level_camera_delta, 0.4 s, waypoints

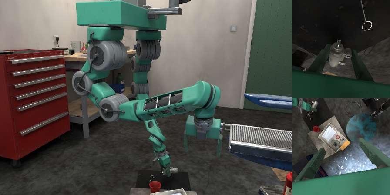R 212 404 774, 12 94 32, 94 0 -34, 104. L 129 790 1224, 24 96 12, -43 0 90, 59. Base. Camera 830, 0 26 97, 100 -1 0

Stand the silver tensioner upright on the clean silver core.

R500500500 L501476500500500500491
